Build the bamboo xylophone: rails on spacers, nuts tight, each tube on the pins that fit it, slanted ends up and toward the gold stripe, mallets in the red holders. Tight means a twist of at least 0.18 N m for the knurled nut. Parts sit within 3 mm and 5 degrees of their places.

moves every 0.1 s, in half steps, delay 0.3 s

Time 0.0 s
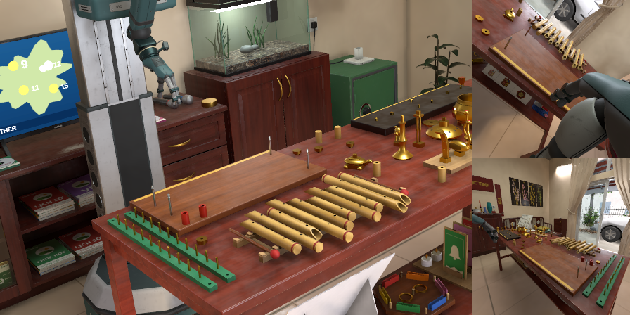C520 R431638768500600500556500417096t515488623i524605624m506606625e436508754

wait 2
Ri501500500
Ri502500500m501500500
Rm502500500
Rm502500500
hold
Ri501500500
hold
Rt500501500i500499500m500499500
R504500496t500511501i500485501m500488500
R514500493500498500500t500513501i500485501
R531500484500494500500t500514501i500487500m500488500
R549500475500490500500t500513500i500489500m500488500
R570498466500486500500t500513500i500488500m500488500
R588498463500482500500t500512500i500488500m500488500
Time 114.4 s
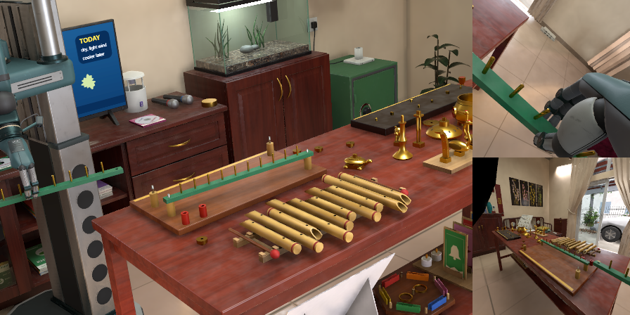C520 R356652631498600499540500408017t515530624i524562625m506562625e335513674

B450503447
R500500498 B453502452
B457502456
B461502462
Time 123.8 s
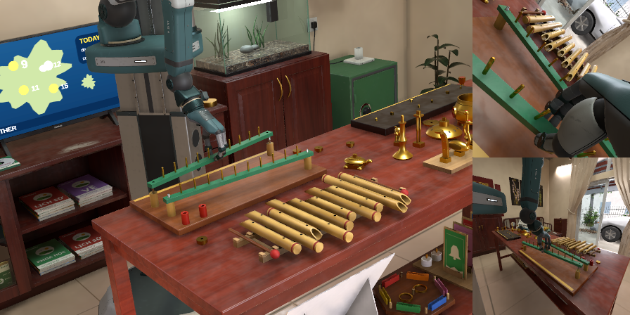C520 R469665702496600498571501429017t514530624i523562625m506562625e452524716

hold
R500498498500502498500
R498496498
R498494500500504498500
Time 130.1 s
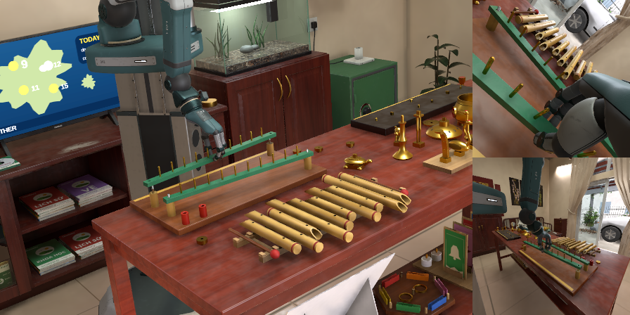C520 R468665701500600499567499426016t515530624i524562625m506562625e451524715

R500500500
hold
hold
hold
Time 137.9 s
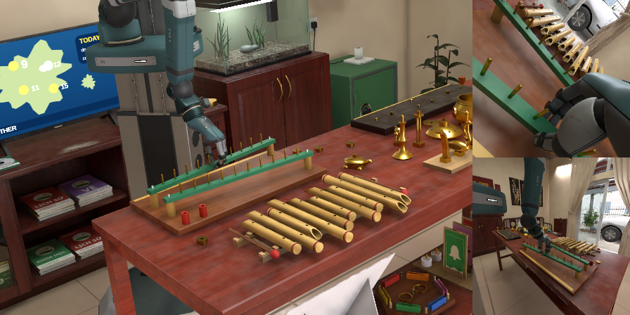C520 R469670701499600500567501426019t515529624i524562625m507563625e453530713

Rt500495500i500506500m499506500
hold
hold
hold
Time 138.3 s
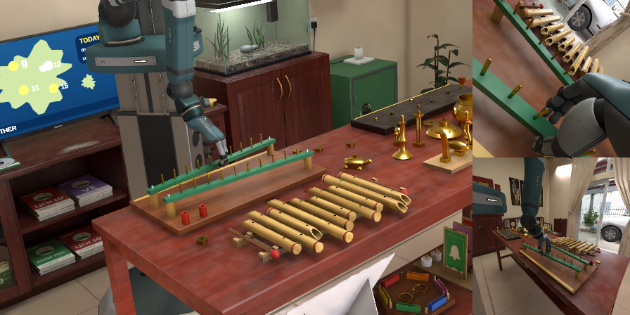C520 R469670701499600500567501426034t515522624i524571625m507571625e453530713

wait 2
R500490502
R500476502
R500456500
R500446500
R498452500
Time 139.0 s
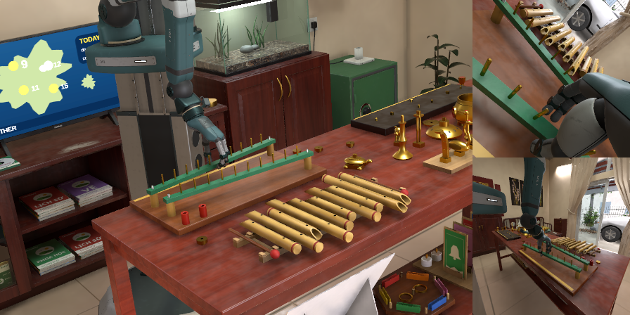C520 R469669701499600500567501426036t515521624i524572625m506572625e452527714

R498466500
R500482500
hold
hold
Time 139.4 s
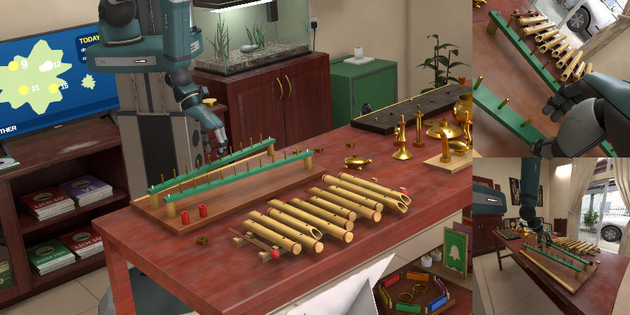C520 R468660702499600500567501426036t515521624i524572625m506572625e449518718

hold
Rt500499500i500502500m500499500
Rt500492502i498510502m499491496
Rt500481502i496521502m499479480
Rt501473500i494527499m499473461
Rt500476497i494522496m500482457
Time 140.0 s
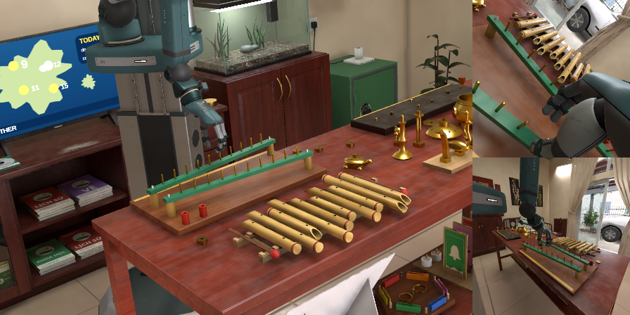C520 R469658701499600500567501426037t515520624i524574626m506572625e449517719

Rm500493475
Rt500493498i497505498m501499489
Rm501500495
hold
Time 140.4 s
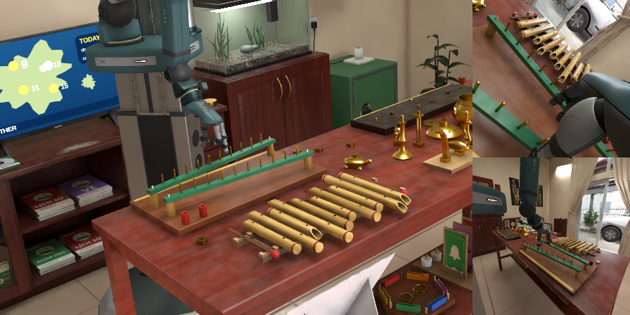C520 R469658701499600500567501426066t515492624i517602625m505544581e449517719

R502496500t500511501i500488501
R506486500i500488501
R524484499500496500500t500514501i500487501
R550490499500490500500t500512500i500488500
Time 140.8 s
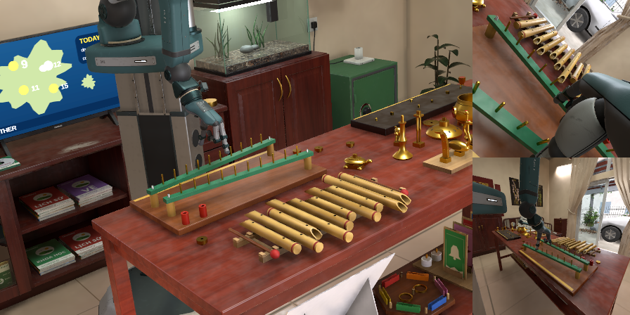C520 R469658701499600500567501426071t515488623i515605624m506543574e449517719

R580496502500484500500t500512500i500487500
R602498506500480500500t500512500i500489500
R613500514500478498500t500511500i500490500
R615500520500478498500t500510500i500495500
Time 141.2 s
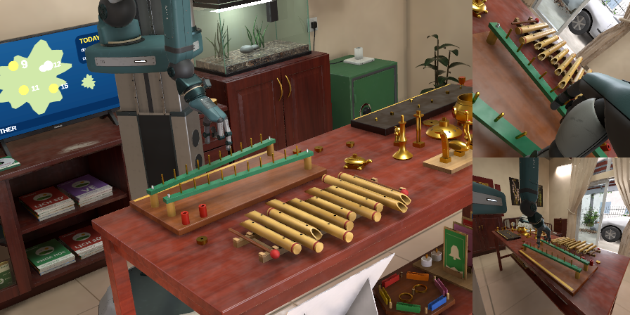C520 R476656701499600500571501429044t515505625i515586626m506543574e451515723

R615500528500478498500t500502500i500496500
R614498532500480498500t500502500
R612498540500480498500i500497500
R608500546500480498500t501508499i501491499m500500498
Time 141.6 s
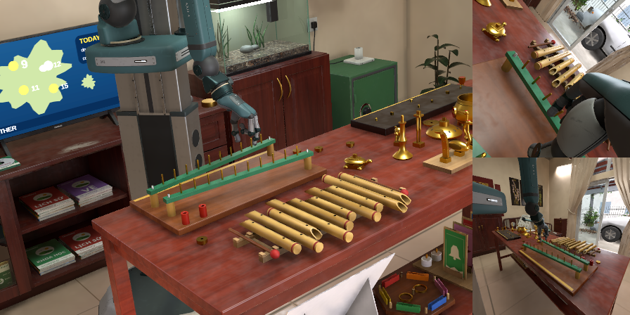C520 R495656703499600500580501439027t515517625i515575625m506543574e457516728

R607500552500480498500t500504499i500496499m499500500
R605500556500480498500t499500500i500502500m500500501
R603498560500480498500t499497500
R596498566500482500500
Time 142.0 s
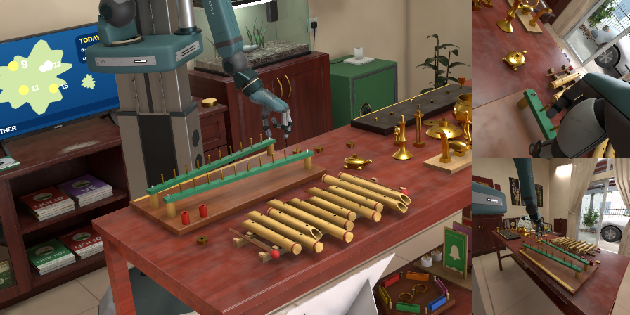C520 R518656711499600500588501452022t515520624i516571625m506543574e465520736

R594498569500482498500t500499500i499501500
R592500573500482498500
R590500577500482498500
R586500581500484500500
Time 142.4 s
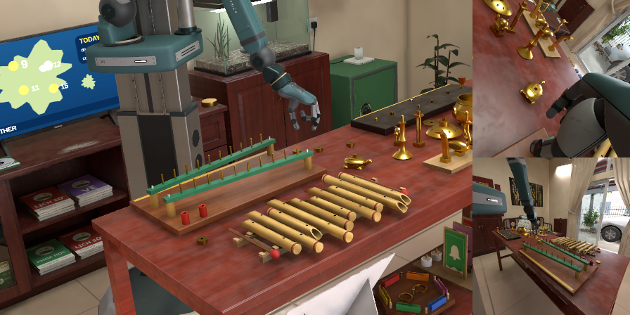C520 R539656722499600500593501464023t515520624i516573625m506543574e472525744

R581504585500484500500
R577512586500484498500
R570532582500484498500
R556558571500488498500
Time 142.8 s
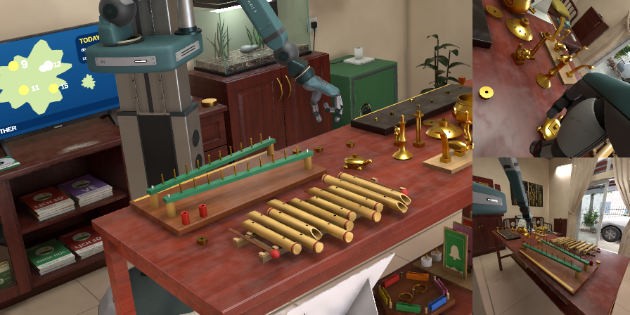C520 R557656738499600500597500476023t515520624i515573625m506543574e478532753

R539576552500492498500
R520582529500496498500
R505568512
R500548502
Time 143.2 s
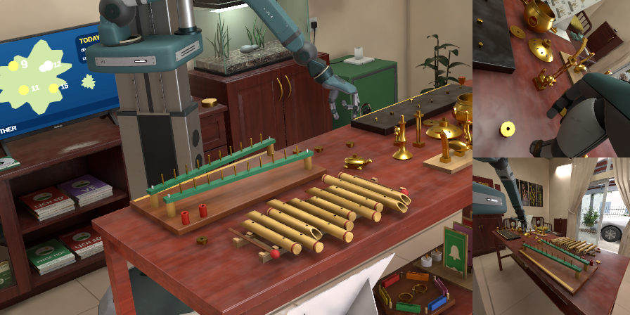C520 R573664755500600500599500488023t515520624i515573625m506543574e485549762

R498526500
hold
R500502500
hold
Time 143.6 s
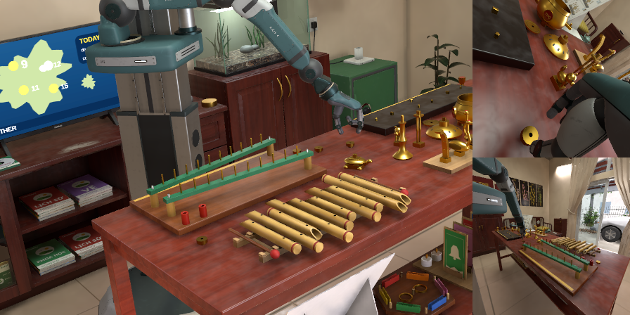C520 R575677758500600500599500489023t515520624i515573625m506543574e486560763

hold
R500506500
R500516500
R498528500500498502500
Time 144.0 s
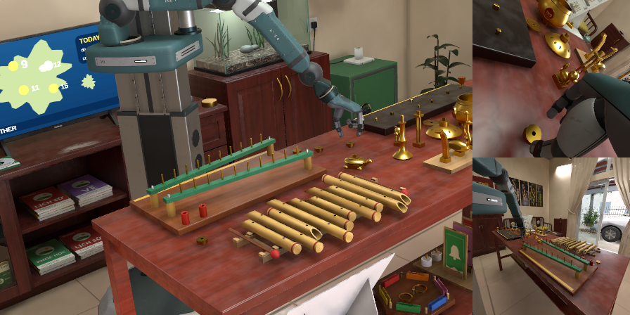C520 R575677758500600500599500489023t515520624i515573625m506543574e486560763

R498534500
R500530500
R498524500
R498512500
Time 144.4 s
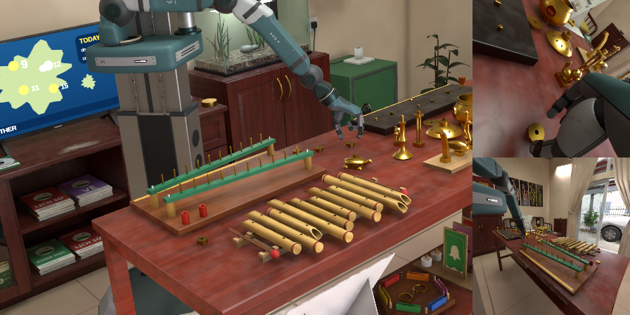C520 R574681758500600500599500489023t515520624i515573625m506543574e486563763

R500504500500500498500
hold
Rt500505500i500496500
hold
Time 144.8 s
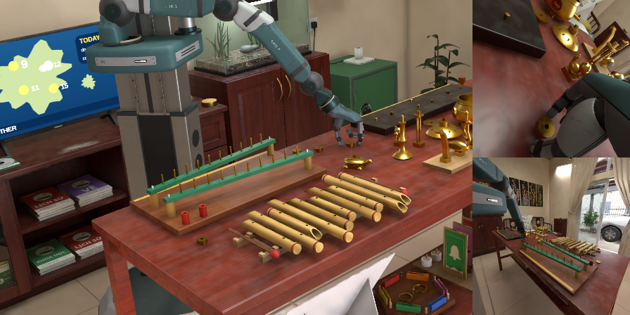C520 R574686758500600500599500490023t515520624i515573625m506543574e486568763

Ri500495500
Rt500504500i500495500
Ri500495500
Rt500503500i500495500
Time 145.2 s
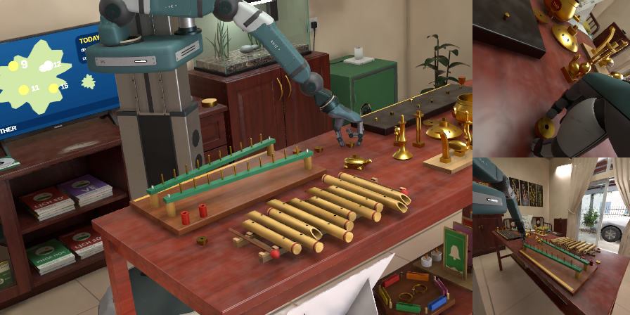C520 R575686758500600500599500490018t515524624i515570625m506543574e486568763

Rt500501500i500498500
Rt501505499i501495499m500500498
Rt501509498i502492498m500500497
Rt501510497i501491497m500500497
Rt501511497i501489497m500500497
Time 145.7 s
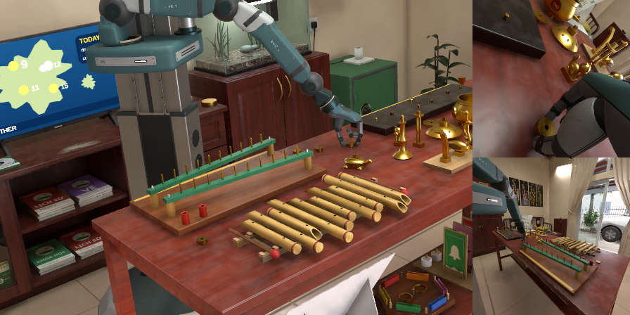C520 R575686758500600500599500490014t515526624i515566626m506543574e486568763

Rm500500497
Rm500500497
Rt500509499i501491498m500500497
Rt500505500i501494499m500500497
